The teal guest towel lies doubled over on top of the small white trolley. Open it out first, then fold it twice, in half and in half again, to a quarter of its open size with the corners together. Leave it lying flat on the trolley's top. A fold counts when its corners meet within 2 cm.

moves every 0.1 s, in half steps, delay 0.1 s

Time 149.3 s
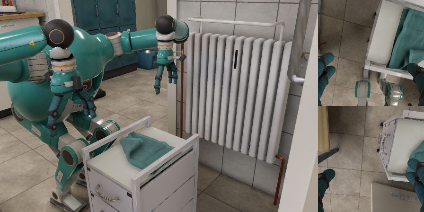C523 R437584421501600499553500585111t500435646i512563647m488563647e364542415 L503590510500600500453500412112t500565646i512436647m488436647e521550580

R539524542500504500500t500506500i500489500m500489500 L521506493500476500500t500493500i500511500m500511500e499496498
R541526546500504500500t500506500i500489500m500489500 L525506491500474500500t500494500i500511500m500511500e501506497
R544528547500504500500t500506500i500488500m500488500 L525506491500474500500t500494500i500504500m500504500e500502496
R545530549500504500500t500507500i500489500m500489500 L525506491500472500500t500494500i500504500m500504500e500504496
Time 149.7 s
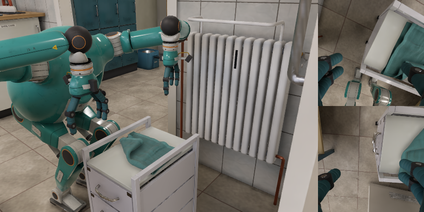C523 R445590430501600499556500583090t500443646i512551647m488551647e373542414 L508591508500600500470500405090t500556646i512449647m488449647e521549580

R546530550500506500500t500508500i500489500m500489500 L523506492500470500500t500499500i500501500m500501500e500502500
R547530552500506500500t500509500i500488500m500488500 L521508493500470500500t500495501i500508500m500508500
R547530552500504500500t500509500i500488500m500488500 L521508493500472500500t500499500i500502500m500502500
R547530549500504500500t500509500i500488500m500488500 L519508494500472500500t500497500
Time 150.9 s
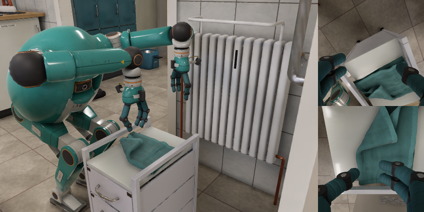C523 R476610462500600500563500578024t500476644i512518645m488518645e414545419 L518596505500600500534500406079t500549645i512453647m488453647e521551579

R548534547t500498502i500506502m500506502 L506512499500472500500
R546532546499502498500 L504512500500472500500
R545530544500504500500e550512534 L505510502500474500500
R540528540i500503500m500503500e546512534 L505508502500476500500
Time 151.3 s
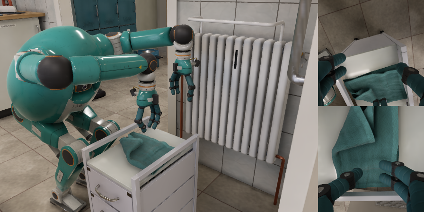C523 R487617473500600500564501577027t500477645i512521647m488521647e428550426 L519599505500600500553500415079t500549645i512453647m488453647e521552579

R534524534e536514528 L504508500500480500500
R531522531501502497500e530512525 L504506498500482500500
R521514522 L502504499500488500500
hold
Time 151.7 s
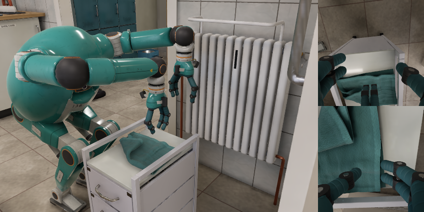C523 R494622480500600500566500575030t500476646i512523647m488523647e437552433 L520600505500600500565500424079t500549645i512453647m488453647e521552580

hold
hold
hold
R493538504
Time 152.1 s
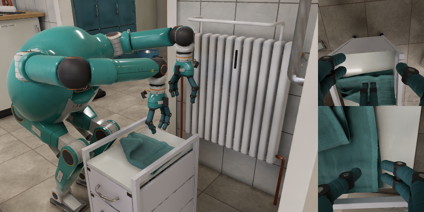C523 R495623480500600500566500575030t500476646i512523646m488523646e438553434 L520600505500600500565500424079t500549645i512453647m488453647e521552580

R487572509
R489572508
R497550504
R500534500
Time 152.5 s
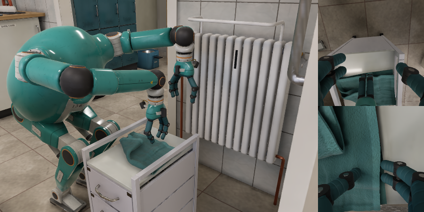C523 R493635482500600500566500575030t500476646i512523646m488523646e439559434 L520600505500600500565500424079t500549645i512453647m488453647e521552580

R500526500
R499514498
hold
hold
hold
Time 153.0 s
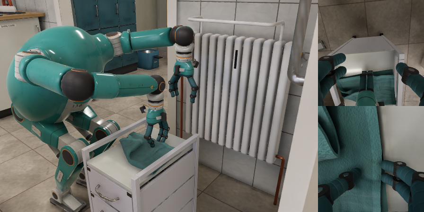C523 R493639482500600500566500575030t500476645i512523646m488523646e439562434 L520600505500600500565500424079t500549645i512453647m488453647e521552580

R500500500
R500492500t500503500i500496500m500496500e500488500
R499492498t500505500
R498496496500500500500i500495500m500495500
R496498497t500505500i500495500m500495500
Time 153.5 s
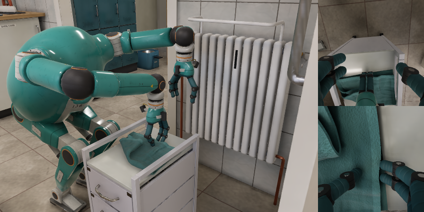C523 R493637482500600500566500575025t500478645i512521646m488521646e439560434 L520600505500600500565500424079t500549645i512453647m488453647e521552580

R495500496t500505500m500495500
R496500493t500505500i500495500m500495500
R496500493t500505500i500495500m500495500
R495500496t500505500i500495500m500495500
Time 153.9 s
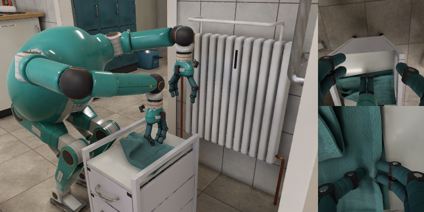C523 R492637481500600500566500575014t500484645i512516646m488515646e438560433 L520600505500600500565500424079t500549645i512453647m488453647e521552580

R495500496t500505500i500495500m500495500
R494500494t500505500i500495500m500495500
R494500494t500505500i500495500m500495500
Rt500505500i500495500m500495500
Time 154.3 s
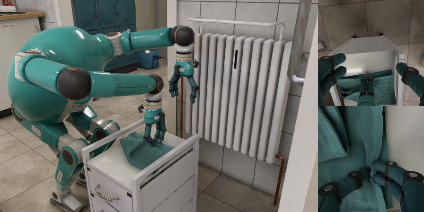C523 R491637479500600500566500575004t500490646i512511647m488510647e437560432 L520600505500600500565500424079t500549645i512453647m488453647e521552580

R499500498t500506500i500494500m500494500
Rt500507499i500493499m500493499
Rt500502499i500492499m500492499
Rt500509496i500491496m500493497
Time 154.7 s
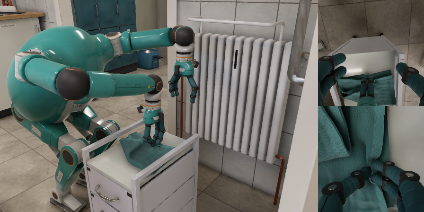C523 R490637479500600500566500575000t500492647i512509649m488507648e437560432 L520600505500600500565500424079t500549645i512453647m488453647e521552580

Rt500521489i500483491m500484492
Rt500531481i500476486m500477487
Rt500533478i500474485m500476485
Rm500481488
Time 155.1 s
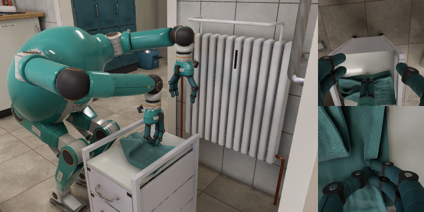C523 R490637479500600500566500575000t500495646i512508648m488500645e437560432 L520600505500600500565500424079t500549645i512453647m488453647e521552580

Rt500527482m500485491
Rt500518487i500484491
hold
hold
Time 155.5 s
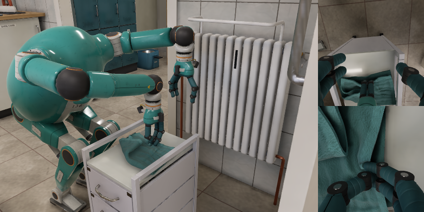C523 R490637479500600500566500575000t500505641i512497643m488495642e437560432 L520600505500600500565500424079t500549645i512453647m488453647e521552580

R498480496t500519486i500483490m500485491
R494458494t500519487
R493448492m500485491
R493454492
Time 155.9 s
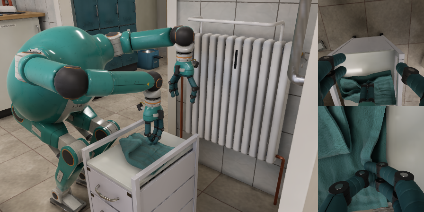C523 R490633478500600500566500575000t500506641i512498644m488495643e436558431 L520600505500600500565500424079t500549645i512453647m488453647e521552580

R496472497
hold
R500500500t500488505i500506503m500509504
hold
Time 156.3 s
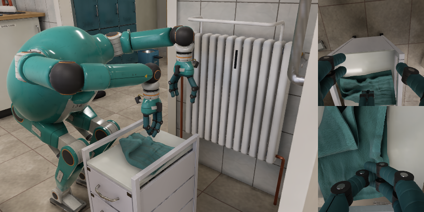C523 R489626477500600500566500575000t500507641i512498644m488495643e434555430 L520600505500600500565500424079t500549645i512453647m488453647e521552580

Rt500489504i500506502
Ri500506502
Rt500490503m500508503
Ri500506502
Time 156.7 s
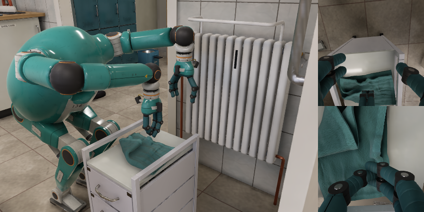C523 R489626477500600500566500575000t500503642i512499645m488497644e434555430 L520600505500600500565500424079t500549645i512453647m488453647e521552580

Ri500507502m500509503
Rt500491503i500507502
Rm500509504
Rt500492503i500506503
Rt500492503
Ri500507503m500509504
Rt500492502
Ri500508503
Rt500492502m500510504
Rt500490503i500510504m500512505
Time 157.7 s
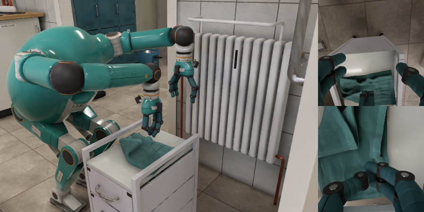C523 R489627477500600500566500575000t500501640i512498644m488496642e434555430 L520600505500600500565500424079t500549645i512453647m488453647e521552580

R497500504t500482504i500518505m500520507
R497502506t500473504i500524504m500525506
R496502509t500470505i500530505m500532507
R495502512t500477503i500519502
R495502512t500491501i500509500m500512501
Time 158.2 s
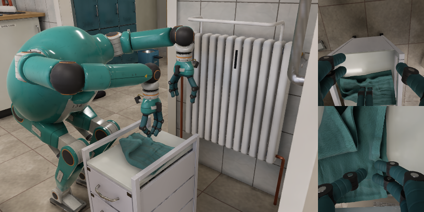C523 R488627479500600500566500575020t500480643i512518648m488515647e434555430 L520600505500600500565500424079t500549645i512453647m488453647e521552580

R497502511t500499500i500502499
R497504511t500502501i500499499m500500499
R496504509m500499499e506496506
R496504509t500502500
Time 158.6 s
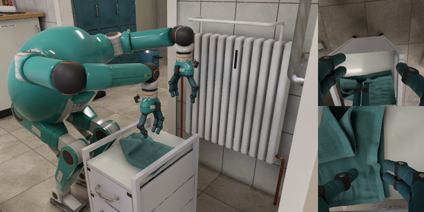C523 R488627481500600500566500575037t500472644i512526648m488526648e435555431 L520600505500600500565500424079t500549645i512453647m488453647e521552580

R496504509t500502500i500499499m500499499
R498508508m500499500
R498508505t500501501i500499500m500499500
R498508505t500501501i500499500
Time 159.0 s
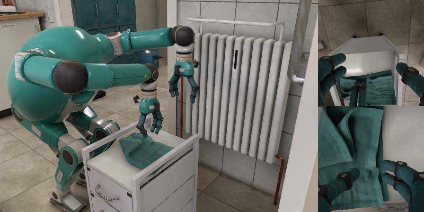C523 R487629483500600500566500575033t500474644i512525647m488525647e436555432 L520600505500600500565500424079t500549645i512453647m488453647e521552580

hold
R499502503m500499500
Rt500501500i500499500
hold
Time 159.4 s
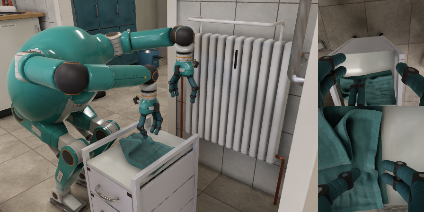C523 R486630484500600500566500575032t500475645i512524647m488524647e436556432 L520600505500600500565500424079t500549645i512453647m488453647e521552580

hold
R500514500
R500530500
R500536500
R500532500t500504500i500495500m500495500
